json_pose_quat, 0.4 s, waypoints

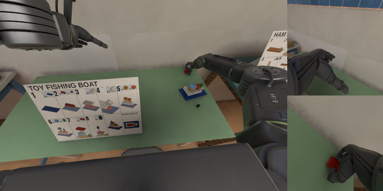R 667 -404 4, -1 0 -100, 100 -5 -1, 16, tips 14 19 91, 14 59 91, 5 37 54, -8 35 49, -18 34 44. L 477 124 364, 53 -51 -67, -69 -73 1, 81, tips 13 10 103, 18 -89 104, 3 -89 105, -11 -90 102, -24 -88 86. Base. Camera 122 -9 535, 56 -5 -83, -10 -100 0
{"right": {"position": [0.667, -0.404, 0.004], "rotation": [0.003, -0.725, -0.689, 0.003], "gripper": 0.016, "thumb": [0.014, 0.019, 0.091], "index": [0.014, 0.059, 0.091], "middle": [0.005, 0.037, 0.054], "ring": [-0.008, 0.035, 0.049], "little": [-0.018, 0.034, 0.044]}, "left": {"position": [0.477, 0.124, 0.364], "rotation": [0.153, 0.851, -0.336, 0.374], "gripper": 0.081, "thumb": [0.013, 0.010, 0.103], "index": [0.018, -0.089, 0.104], "middle": [0.003, -0.089, 0.105], "ring": [-0.011, -0.090, 0.102], "little": [-0.024, -0.088, 0.086]}, "base": [0.000, 0.000, 0.000]}

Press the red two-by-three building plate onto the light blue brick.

{"right": {"position": [0.639, -0.397, 0.055], "rotation": [0.000, -0.705, -0.709, 0.000], "gripper": 0.001, "thumb": [0.015, 0.022, 0.090], "index": [0.015, 0.054, 0.090], "ring": [-0.008, 0.034, 0.049]}}
